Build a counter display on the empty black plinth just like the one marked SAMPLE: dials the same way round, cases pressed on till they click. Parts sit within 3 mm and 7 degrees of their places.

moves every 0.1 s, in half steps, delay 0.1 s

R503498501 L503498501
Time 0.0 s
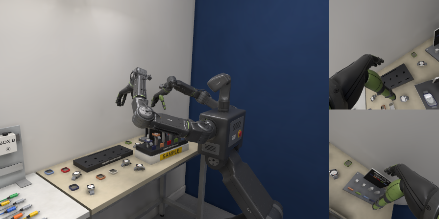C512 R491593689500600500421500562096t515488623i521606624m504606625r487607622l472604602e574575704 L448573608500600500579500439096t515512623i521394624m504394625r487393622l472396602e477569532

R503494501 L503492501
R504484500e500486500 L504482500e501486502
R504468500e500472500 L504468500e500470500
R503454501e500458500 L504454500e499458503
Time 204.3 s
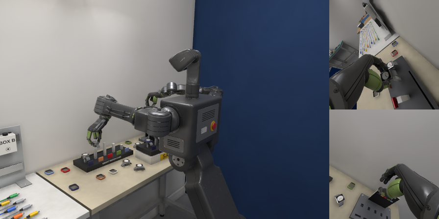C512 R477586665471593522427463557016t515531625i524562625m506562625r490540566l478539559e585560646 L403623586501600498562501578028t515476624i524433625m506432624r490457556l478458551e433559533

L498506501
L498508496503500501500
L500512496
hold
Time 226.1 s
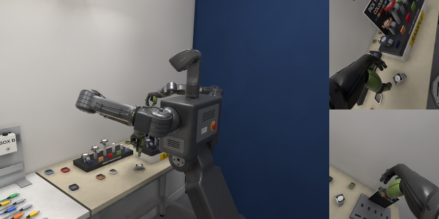C512 R477586665471593522427463557016t515531625i524562625m506562625r490540566l478539559e585559646 L469634570490600498519500402047t515484625i524422626m507422625r490460566l479461559e420552508

L503550494500490500500
L500534496500494500500
L501524497
L501514497
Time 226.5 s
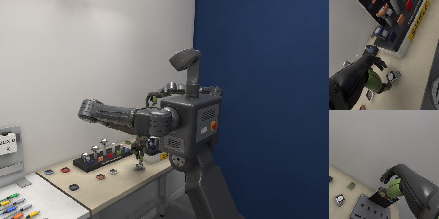C512 R477586665471593523427463557016t515531625i524562625m506562625r490540566l478539559e585559646 L469643569490600497525500403047t515484625i524422626m507422625r490460566l479461559e420560511

hold
hold
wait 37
L499506498500498500500
L498516496
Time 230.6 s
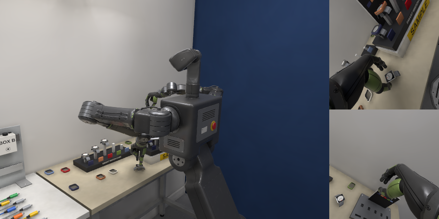C512 R477586665471593522427463557016t515531625i524562625m506562625r490540566l478539559e585559646 L469644569490599497524500403047t515484625i524422626m507422625r490460566l479461559e420562511

L500522496
L501522497
L499518498
L501514497e505506509
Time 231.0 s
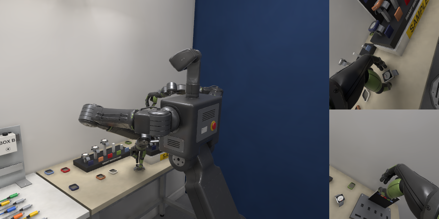C512 R477586665471593522427463557016t515531625i524562625m506562625r490540566l478539559e585559646 L469649569490599497525500403047t515484625i524422626m507422625r490460566l479461559e421566511

Le503502505
hold
hold
hold
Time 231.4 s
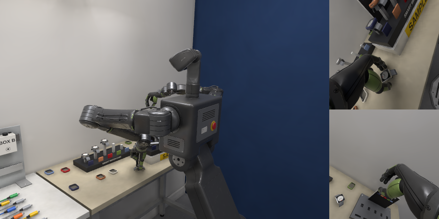C512 R477586665471593523427463557016t515531625i524562625m506562625r490540566l478539559e585559646 L469650569490599497525500403047t515484625i524422626m507422625r490460566l479461559e421566512

Lt500495500i500506500m500505500
hold
Lt500495500i500506500m500505500
Lt500495500i500506500m500505500
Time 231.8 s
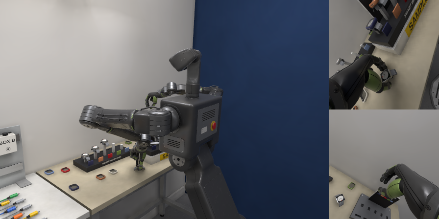C512 R477586665471593522427463557016t515531625i524562625m506562625r490540566l478539559e585559646 L469650569490599497525500403038t515480625i524427626m507427625r490460566l479461559e421566512

Lt500495500i500506500m500505500
Lt500495500i500506500m500505500
Lt500500499i500502499m500505500
Lt500495499i500503499m500501500
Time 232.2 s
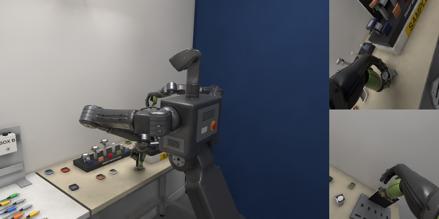C512 R477586665471593522427463557016t515531625i524562625m506562625r490540566l478539559e585559646 L469650569490599497525500403030t515477625i524432626m507431626r490460566l479461559e421566512

Lt501490498i499504499m500502499r500500498l500500499
Lt501485497i499506499m499503498r500500497l500500497
Lm499505498
Li499508498r500500497l501499497
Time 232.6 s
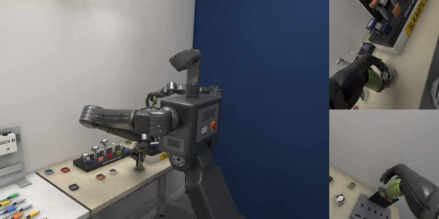C512 R477586665471593522427463557016t515531625i524562625m506562625r490540566l478539559e585559646 L469650569490599497525500403029t515475624i524432626m506431625r490460564l479461557e421566512

Lr500500497
Lr500500497l501499498
Lr500500497l500500498
hold
L499488498r500500497l500500498
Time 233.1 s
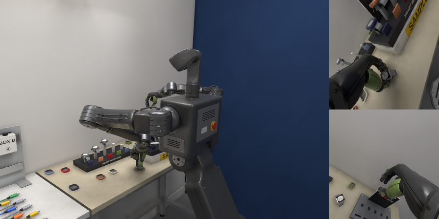C512 R477586665471593522427463557016t515531625i524562625m506562625r490540566l478539559e585559646 L469650569490599497525500403028t515475624i524433626m506432625r490460560l479460554e421566512

L499476498501502502500
L499458498501506502500
L499442498500510500500r499499499l500499499e500444491
L497422504500514500500e497420481
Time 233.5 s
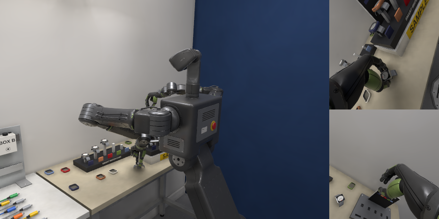C512 R477586665471593522427463557016t515531625i524562625m506562625r490540566l478539559e585559646 L468644569490599498522500403028t515475624i524433626m506432625r491460558l479460552e420559510

L495406507500518500500e500406470
L491404514500520500500r500499499l500499499e504406464
L487412518500522500500e510412463
L481418528500522500500e516418467
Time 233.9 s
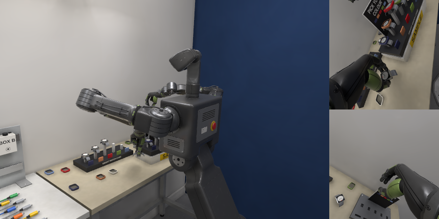C512 R477586665471593523427463557016t515531625i524562625m506562625r490540566l478539559e585559646 L467626572489599499509500400028t515475624i524433626m506432625r490459557l478458551e421540504

L476422535500522500500m500506498r500498499e521424471
L470432543501524497500e524436481
L467442549501524497500e524448494
L464456552502522499500
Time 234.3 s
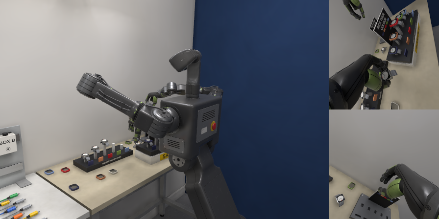C512 R477586665471593523427463557016t515531625i524562625m506562625r490540566l478539559e585559646 L462610581490600501492500400028t515475624i524433626m506432625r490457556l478458551e426525500

L464470557503522501500
L458482562500524500500
L455488569500526500500
L452498572502526499500
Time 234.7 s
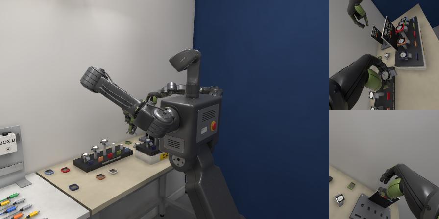C512 R477586665471593523427463557016t515531625i524562625m506562625r490540566l478539559e585559646 L453604595491600503475501403028t515475624i524433626m506432625r490457556l478458551e427528505

L450508573502526499500
L451518571503526501500
L457526565503524501500
L464536557501522502500
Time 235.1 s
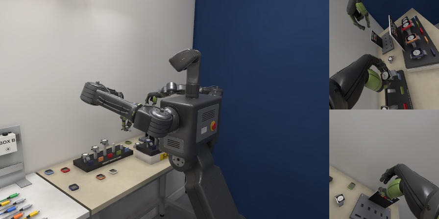C512 R477586665471593523427463557016t515531625i524562625m506562625r490540566l478539559e585559646 L443607611492600506457502410028t515476624i524433626m506432625r490457556l478458551e424547515

L470542547501520502500
L476552535503518501500
L478560527503516501500e521560541
L486562516503514501500e520554535
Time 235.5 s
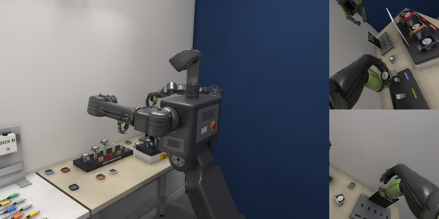C512 R477586665471593522427463557016t515531625i524562625m506562625r490540566l478539559e585559646 L437617621493600507445502417028t515476624i524433626m506432625r490457556l478458551e427561525

L494556510501510502500e519546528
L497546504500508500500e517536520
L500534500500506500500
L499524498503504501500
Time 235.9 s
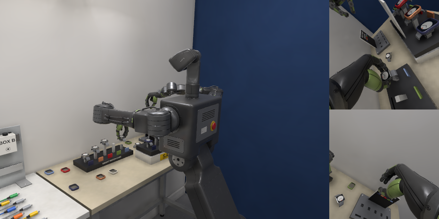C512 R477586665471593523427463557016t515531625i524562625m506562625r490540566l478539559e585559646 L435629624494600508439502421028t515476624i524433626m506432625r490457556l478458551e430568530

L501518497
hold
L500500496
hold
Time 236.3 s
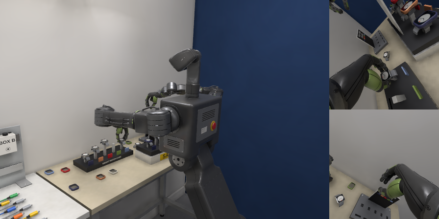C512 R477586665471593522427463557016t515531625i524562625m506562625r490540566l478539559e585559646 L435633624494599509438503422028t515476624i524433626m506432625r490457556l478458551e431571530

hold
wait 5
L503502496497500499500
L503506496496502497500
L503506496
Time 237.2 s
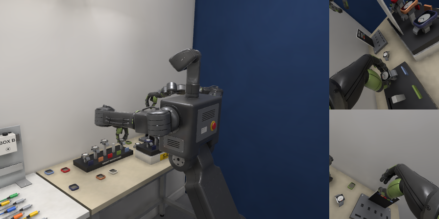C512 R477586665471593523427463557016t515531625i524562625m506562625r490540566l478539559e585559646 L435633624495600507437502422028t515475624i524433626m506432625r490457556l478458551e432571531

L500504496
L500504496
L500504496
L501504497
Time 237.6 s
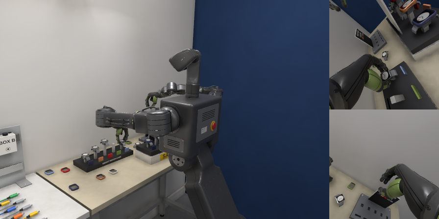C512 R477586665471593523427463557016t515531625i524562625m506562625r490540566l478539559e585559646 L435635624495600507437502422028t515476624i524433626m506432625r490457556l478458551e432572531

L503504496
L503502496
L501500497
hold
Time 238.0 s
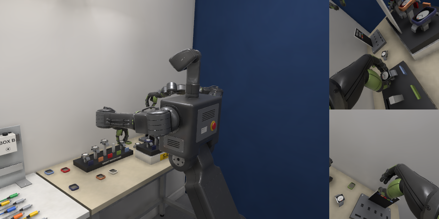C512 R477586665471593522427463557016t515531625i524562625m506562625r490540566l478539559e585559646 L435636624495600507437502422028t515475624i524433626m506432625r490457556l478458551e432573531

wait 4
L502496495
hold
hold
hold
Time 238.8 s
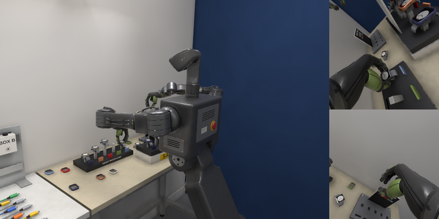C512 R477586665471593522427463557016t515531625i524562625m506562625r490540566l478539559e585559646 L435636624495600507437502422028t515476624i524433626m506432625r490457556l478458551e432573531

L501502497
L501506497
L503506496
L501504497
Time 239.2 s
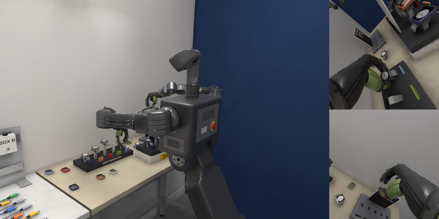C512 R477586665471593522427463557016t515531625i524562625m506562625r490540566l478539559e585559646 L435637624495600507437502422028t515476624i524433626m506432625r490457556l478458551e432574531

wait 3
Lt501494499i499504499m500503499
Lt501500500i500501500m500501500
Lt500502500i500498500m500498500
Lt500504500i500495500m500495500
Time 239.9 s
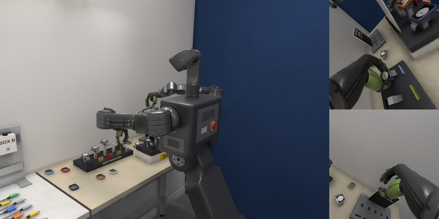C512 R477586665471593522427463557016t515531625i524562625m506562625r490540566l478539559e585559646 L435638624495600507437502422030t515477625i524432626m506432625r490457556l478458551e432574531

Lt500508500i500489500m500490500r500501502l500501501
Lt500507500i500491500m500493500r500504504l501503503
Lt500504500i500495500r500501505l500501504
Lr500501503l500501503
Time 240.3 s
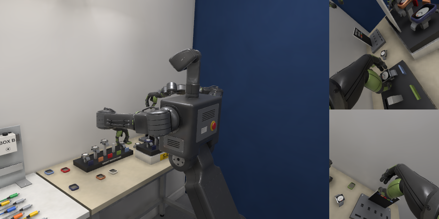C512 R477586665471593522427463557016t515531625i524562625m506562625r490540566l478539559e585559646 L435638624495600507437502422047t515484625i524422626m506423625r490459559l479460553e432574531

Lt500499500r500499505l500501506
hold
Li500501500
Lr500500502
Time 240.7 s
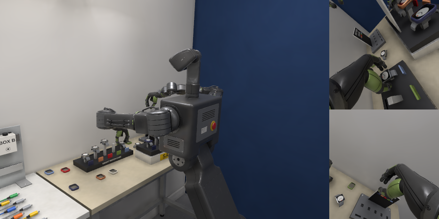C512 R477586665471593522427463557016t515531625i524562625m506562625r490540566l478539559e585559646 L435638624495600507437502422046t515484625i524422626m506423625r490459564l478461559e432574531

Lr500501501
Lr500501501
Lr500501501
L502492495t500507500i500493500m500493500
L502482495
L500470496500498500500
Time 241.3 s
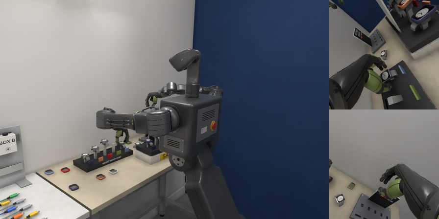C512 R477586665471593522427463557016t515531625i524562625m506562625r490540566l478539559e585559646 L435636624495600507437502422056t515488625i524417626m506418625r490460566l478461559e432573531

L500458496500494500500
L493450490500490500500
L485446485500486500500e484458481
L477446474499482498500
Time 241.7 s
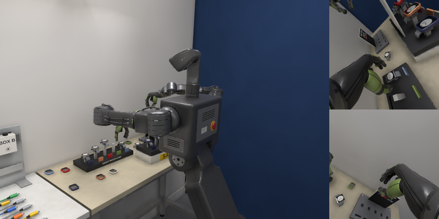C512 R477586665471593522427463557016t515531625i524562625m506562625r490540566l478539559e585559646 L433625622494600506444502417059t515490625i524416626m506416625r490460566l478461559e429566527

L468450465499480498500
L456458455499476498500
L445464447499472498500
L438470437499466498500e474462437
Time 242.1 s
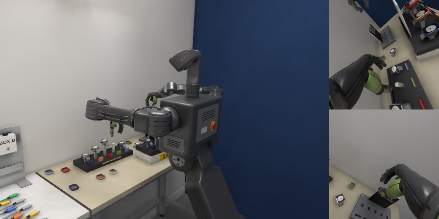C512 R477586665471593522427463557016t515531625i524562625m506562625r490540566l478539559e585559646 L424618614495600505458502409059t515490625i524416626m506416625r490460566l478461559e423558516

L433476431499462498500e478458435
L428482427499458498500
L425488424499456498500
L423490425499454498500
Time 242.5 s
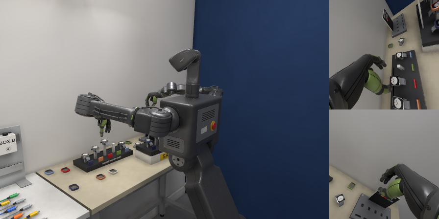C512 R477586665471593522427463557016t515531625i524562625m506562625r490540566l478539559e586559646 L409614599495600503487502401059t515490625i524416626m506416625r490460566l478461559e418550501

L423494425499452498500e496470444
L425500426498454496500e499472451
L428506427499456498500
L430512430499456498500
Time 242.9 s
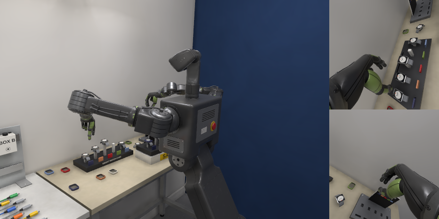C512 R477586665471593522427463557016t515531625i524562625m506562625r490540566l478539559e586559646 L393615583497600501522501402059t515490625i524416626m506416625r490460566l478461559e418545489

L430518430499456498500e497506463
L434524433499458498500e495520464
L441534438499462498500e494530471
L449540450502466499500e495528482
